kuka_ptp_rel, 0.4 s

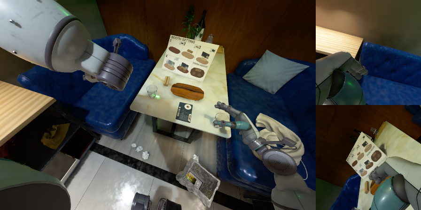R joints 9 41 4 129 85 -26 55, 568 -196 916, 23 97 -1, 95 -23 -19, 119, tips 21 -14 152, 30 130 154, 6 130 155. L joints -15 133 30 142 60 -102 -151, 575 371 1024, 68 22 -70, 28 -96 -2, 119, tips 21 13 152, 30 -130 154, 6 -130 154. Torso joints 405. Base. Camera 220 19 1348, 59 16 -79, 26 -97 0

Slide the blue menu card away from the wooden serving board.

R: PTP_REL {A1 -0.03, A2 0.01, A3 0.05, A4 -0.07, A5 0.24, A6 0.00, A7 -0.20}
L: PTP_REL {A1 -0.06, A2 0.12, A3 0.10, A4 -0.02, A5 0.11, A6 -0.04, A7 0.06}
SET_base({forward 47.3, left 50.4, turn_left 0.15})
